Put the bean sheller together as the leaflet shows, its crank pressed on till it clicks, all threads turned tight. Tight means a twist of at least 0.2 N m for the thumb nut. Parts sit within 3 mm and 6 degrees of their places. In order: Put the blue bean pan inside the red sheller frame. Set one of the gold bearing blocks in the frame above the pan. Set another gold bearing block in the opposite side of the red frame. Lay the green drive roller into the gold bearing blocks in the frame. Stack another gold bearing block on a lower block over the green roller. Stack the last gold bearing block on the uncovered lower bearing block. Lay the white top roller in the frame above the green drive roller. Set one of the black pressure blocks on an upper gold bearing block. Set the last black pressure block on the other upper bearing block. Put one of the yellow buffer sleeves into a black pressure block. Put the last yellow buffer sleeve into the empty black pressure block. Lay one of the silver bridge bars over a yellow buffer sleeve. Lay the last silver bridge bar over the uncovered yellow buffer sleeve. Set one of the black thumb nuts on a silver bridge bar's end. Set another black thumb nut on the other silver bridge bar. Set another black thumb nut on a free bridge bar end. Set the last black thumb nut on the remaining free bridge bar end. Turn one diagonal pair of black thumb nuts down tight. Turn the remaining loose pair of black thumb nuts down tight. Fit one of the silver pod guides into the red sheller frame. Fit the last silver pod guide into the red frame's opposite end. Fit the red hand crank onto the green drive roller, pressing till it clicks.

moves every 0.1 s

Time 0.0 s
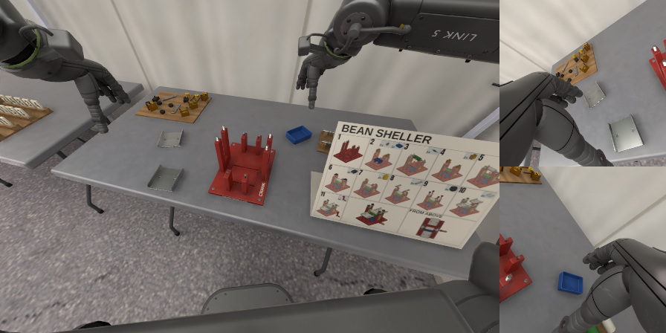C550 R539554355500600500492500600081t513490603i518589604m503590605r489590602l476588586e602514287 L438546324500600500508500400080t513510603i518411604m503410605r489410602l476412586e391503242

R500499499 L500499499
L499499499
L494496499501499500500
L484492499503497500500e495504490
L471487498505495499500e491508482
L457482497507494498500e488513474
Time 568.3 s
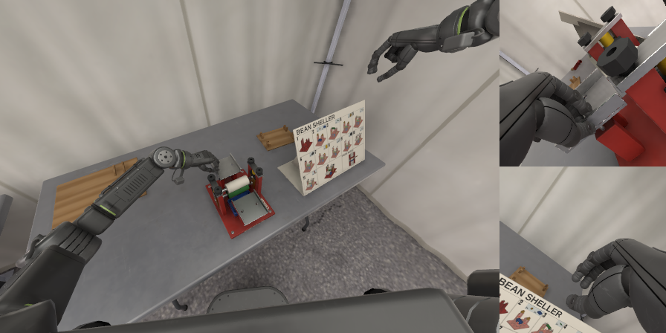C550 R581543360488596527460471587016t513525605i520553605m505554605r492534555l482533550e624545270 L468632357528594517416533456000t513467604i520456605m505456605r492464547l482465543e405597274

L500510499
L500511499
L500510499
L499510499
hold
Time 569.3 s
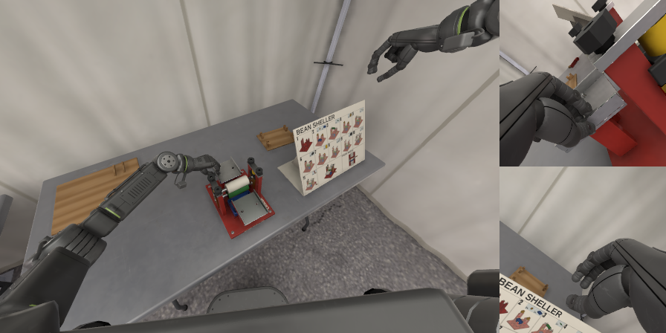C550 R581543360488596527460471587016t513525605i520553605m505554605r492534555l482533550e624545270 L468638357528595517416533456000t513467604i520456605m505456605r492464547l482465543e406599273

Lt501483493i497509496m499510494
L499499499t500501500i501500500m500501500
Li501499500m500499500
Lt500502500i501499500m500499500
Li500499499m500498499
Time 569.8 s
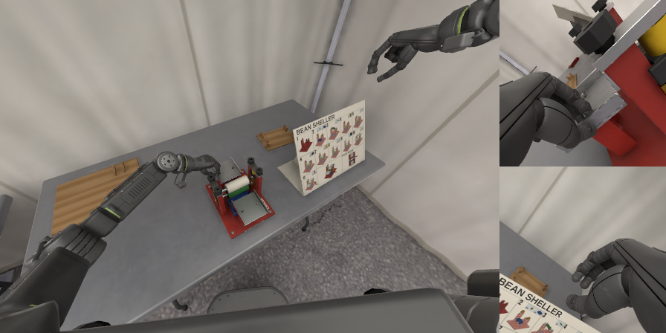C550 R581543360488596527460471587016t513525605i520553605m505554605r492534555l482533550e624545270 L468638357528595517416533456002t513469604i520454605m506454606r492464547l482465543e406599273

Lt500502499i500498499m500498499
Lt500507500i500493499m500492499r500500502l500501503
Li500492500m500493500r500501503
Lt500504501i500495501r500501506l501502505
Lr500501505l500500503
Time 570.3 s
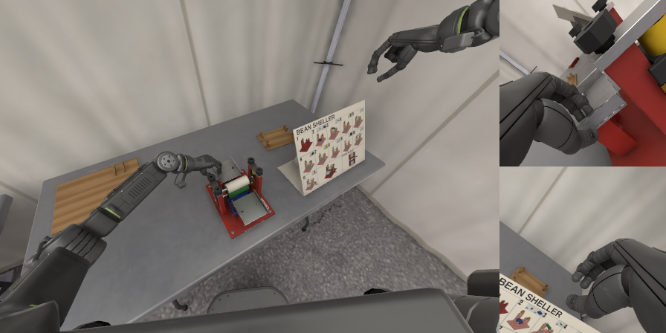C550 R581543360488596527460471587016t513525605i520553605m505554605r492534555l482533550e624545270 L468638357528594517416533456016t513475604i520446605m506446605r492465550l482466546e406599273

L499489499l500500503
L499471499500499500500l500500501
L496455501498495501500r500500502l500500501
L491448504496488501500l500500501
L487449506494482501500
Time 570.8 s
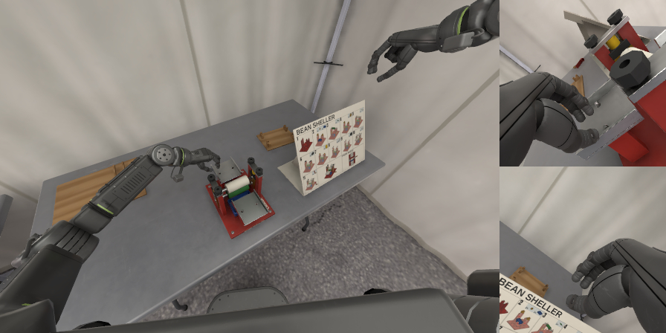C550 R581543360488596527460471587016t513525605i520553605m505554605r492534555l482533550e624545270 L467627358526595517418531452016t513475604i520446605m506446605r492466555l482466549e403595274

L485454508493477501500l501501501
L484457509492476501500l501501501
L484460509492475501500
L483460509492475500500
L483461509492474500500
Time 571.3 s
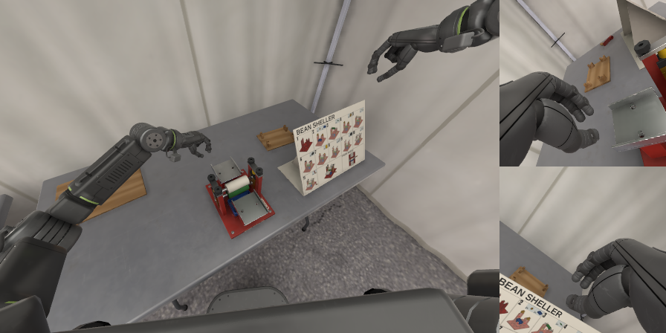C550 R581543360488596527460471587016t513525605i520553605m505554605r492534555l482533550e624545270 L461610361519597514438523425016t513475604i520446605m506446605r492466555l482467550e399587276

L483461509492475501500
L483461509492475501500
L484460509492475501500e503476517
L484460509492475501500e501470517
L483461509491475501500e500462518
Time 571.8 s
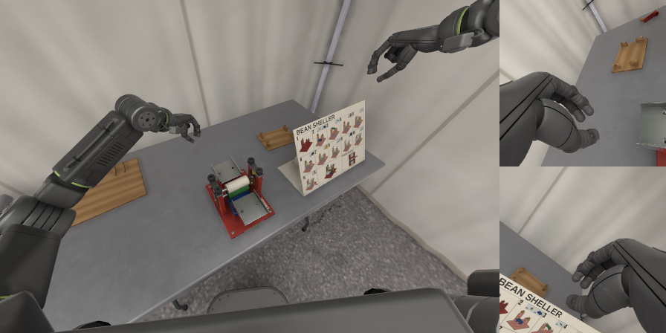C550 R581544360488596527460471587016t513525605i520553605m505554605r492534555l482533550e624546270 L454595365514599509467513407016t513475604i520446605m506446605r492466555l482467550e399579282

L483461509492475501500e499455518
L482461509492475501500e501452518
L483461509492475501500e503451516
L485467508493479501500e505459513
L490478504496486501500
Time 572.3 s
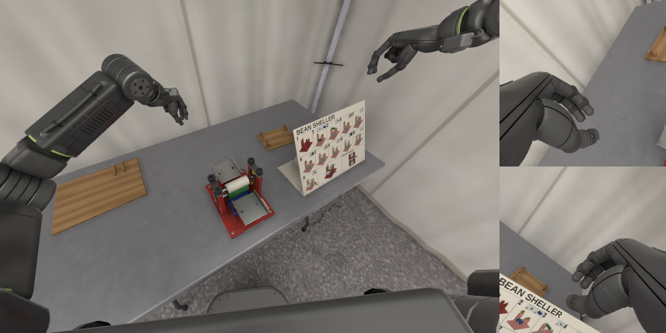C550 R581544360488596527460471587016t513525605i520553605m505554605r492534555l482533550e624545270 L448582369512599502497502400016t513475604i520446605m506446605r492466555l482467550e399561288

L495489501
hold
hold
hold
hold
B503497498
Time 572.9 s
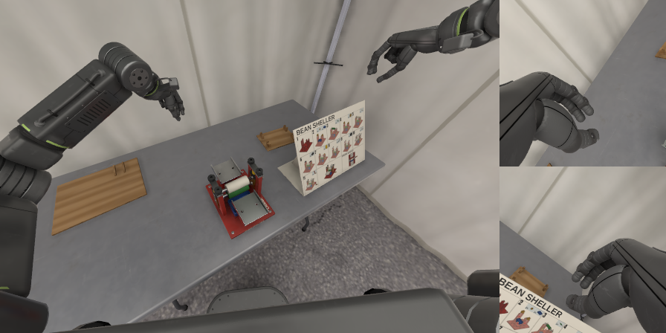C550 R581544360488596527460471587016t513525605i520553605m505554605r492534555l482533550e624546270 L447578370511599501506500400016t513475604i520446605m506446605r492466555l482467550e399558289

B509492494
B515485489
B521479485
B527473481
B533468478
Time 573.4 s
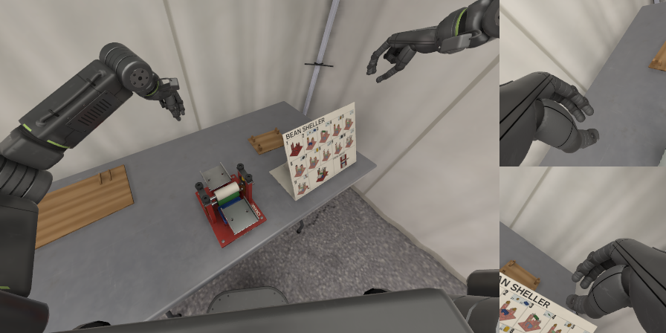C550 R581544361488596527460471587016t513525605i520553605m505554605r492534555l482533550e625546271 L447578370511599501506500400016t513475604i520446605m506446605r492466555l482467550e400558289

B537462474
B541458471
B545454468
B548451466
B550449465
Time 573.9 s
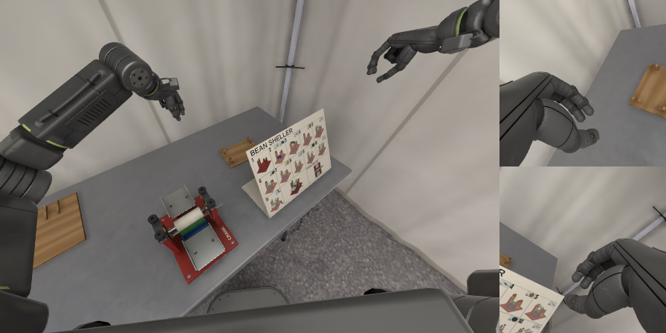C550 R581544360488596527460471587016t513525605i520553605m505554605r492534555l482533550e625546270 L447578370511599501506500400016t513475604i520446605m506446605r492466555l482467550e400558289

B551447464
B552446463
B552446462
B551447463
B550449464
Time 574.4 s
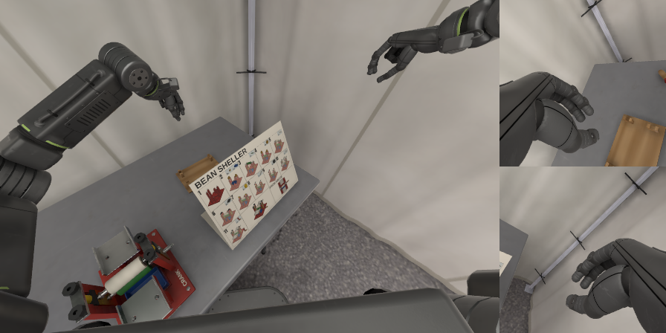C550 R581544360488596527460471587016t513525605i520553605m505554605r492534555l482533550e624546269 L447578370510599500506500400016t513475604i520446605m506446605r492466555l482467550e399558288

B548451466
B545454468
B541458471
B537463474
B532468477
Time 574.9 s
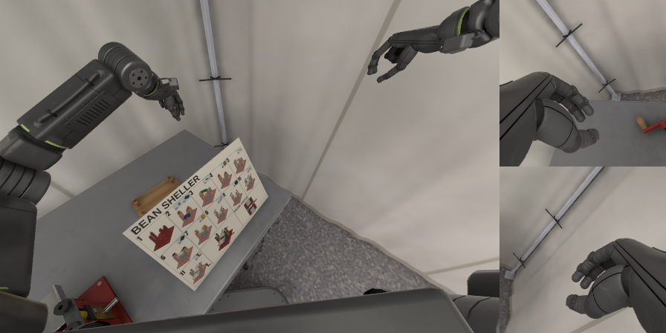C550 R581544360488596527460471587016t513525605i520553605m505554605r492534555l482533550e624546269 L447578369510599500506500400016t513475604i520446605m506446605r492466555l482467550e398558288

B527473481
B521478485
L498499498 B515485490
B509491494
hold
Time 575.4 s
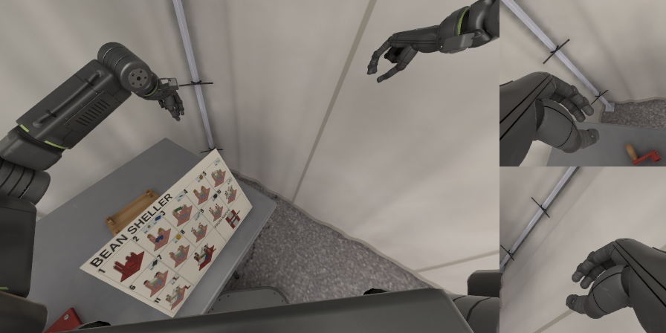C550 R581544360488596527460471587016t513525605i520553605m505554605r492534555l482533550e623545269 L446578369510599500506500400016t513475604i520446605m506446605r492466555l482467550e398558288

hold
hold
hold
hold
hold
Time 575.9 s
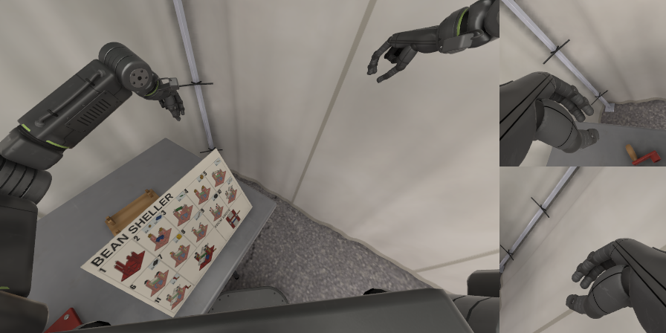C550 R581544360488596527460471587016t513525605i520553605m505554605r492534555l482533550e624546270 L447578370511599501506500400016t513475604i520446605m506446605r492466555l482467550e399558289

hold
hold
L495485486t500502500i500498500m500498500e490485492
L492473472e480471484
Re499498501 L487472455e468464469
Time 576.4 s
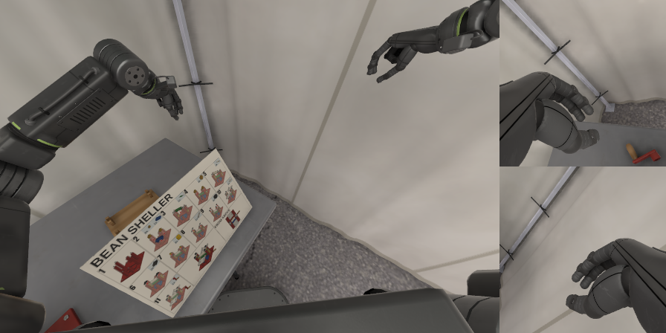C550 R581544360488596527460471587016t513525605i520553605m505554605r492534555l482533550e624546269 L446575367510599501506500400019t513476604i520445605m506445605r492466555l482467550e397555287

L483482441e462466456
R499499498 L480493433e461472448
L479498431e464474443
L481500437e471478446
L484501450e479487456
